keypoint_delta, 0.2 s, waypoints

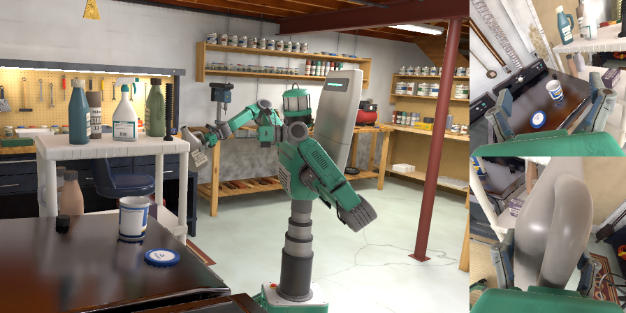R -199 394 2126, -71 41 -57, -62 1 78, 94. L 10 200 1375, -100 7 4, 5 19 98, 116. Base. Camera 629, 1 20 98, 100 -5 0

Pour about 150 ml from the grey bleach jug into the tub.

R501498498494500508506499493 L501501497500499501499500501 B469591497
